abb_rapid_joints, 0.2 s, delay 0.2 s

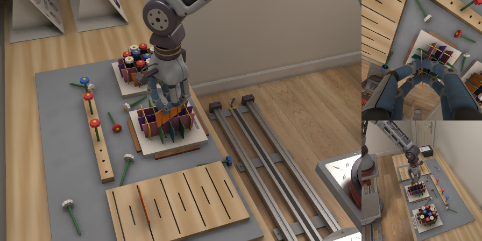R joints 42 28 107 0 46 20, 661 -355 137, 0 0 -100, 47 -88 0, 0, tips 18 -6 146, 18 7 146, -18 7 146, -18 -6 146. Torso joints 438. Base. Camera 862 333 777, -23 -68 -70, -95 32 0
MoveAbsJ [42.2,27.8,106.7,0.0,45.7,19.5], vmax, fine, tool0;
g_MoveTo 0.0;
Set_thumb [18.4,-6.0,145.9];
Set_index [18.4,6.7,145.8];
Set_middle [-18.4,6.7,145.8];
Set_ring [-18.4,-6.1,145.7];
Set_torso [437.8];
Set_base [0.0,0.0,0.0];

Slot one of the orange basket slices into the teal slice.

MoveAbsJ [48.6,34.3,94.5,-0.6,51.2,40.4], vmax, fine, tool0;
Set_thumb [18.4,3.8,141.0];
Set_index [18.4,-7.7,138.3];
Set_middle [-18.4,-7.2,138.8];
Set_ring [-18.4,7.6,138.8];
